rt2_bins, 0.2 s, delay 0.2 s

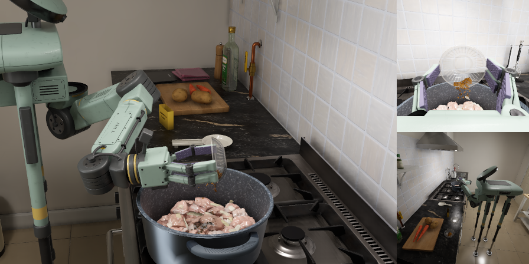R 467 -674 250, 92 -35 17, -35 -94 0, 93. Base. Camera 144 -1512 693, 30 87 -39, 95 -32 2

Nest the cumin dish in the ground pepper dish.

0 126 129 137 124 116 128 67 128 128 128
